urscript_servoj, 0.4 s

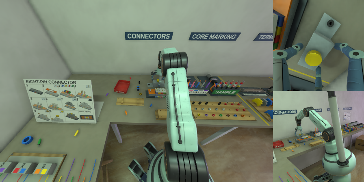R joints 51 44 62 9 67 -8, 386 -488 46, -1 0 -100, 69 -72 -1, 94, tips 0 -55 147, 48 28 146, -48 27 147. Torso joints 157. Base. Head -45 45. Camera 39 153 609, 50 -50 -71, -70 -71 0
servoj([0.8859, 0.7766, 1.0908, 0.1618, 1.1611, -0.1391])
rq_move(86)
set_thumb([0.000, -0.055, 0.147])
set_index([0.048, 0.028, 0.146])
set_middle([-0.048, 0.027, 0.147])
set_torso([0.157])
set_base([0.000, 0.000, 0.0000])
set_head([-0.7789, 0.7879])

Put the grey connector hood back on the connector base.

servoj([0.8848, 0.7805, 1.0953, 0.1625, 1.1516, -0.1400])
rq_move(109)
set_thumb([0.000, -0.046, 0.147])
set_index([0.040, 0.023, 0.146])
set_middle([-0.040, 0.023, 0.147])
